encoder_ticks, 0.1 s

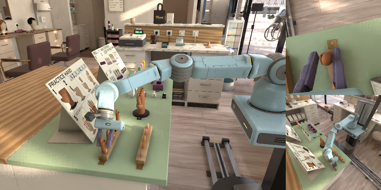R joints -2 88 65 39 -52 66 95, 738 330 69, 0 61 -79, 100 0 0, 27. Torso joints 560. Base. Camera 495 876 514, 14 -91 -40, -99 -16 0
2028,3055,2792,2491,1453,2803,3125,27,560,0,0,2048

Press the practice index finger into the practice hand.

2028,3055,2792,2491,1453,2802,3125,0,560,0,0,2048
